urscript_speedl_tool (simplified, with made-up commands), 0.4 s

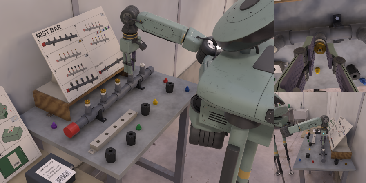R -29 674 1285, 0 100 0, 63 0 78, 20. Base. Camera 798, 0 53 85, 100 0 0

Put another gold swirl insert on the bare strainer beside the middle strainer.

speedl(in_tool([0.000, 0.000, 0.006, 0.00, 0.00, -0.02]), a=5)
rq_move(174)
set_base([0.000, 0.000, 0.000])
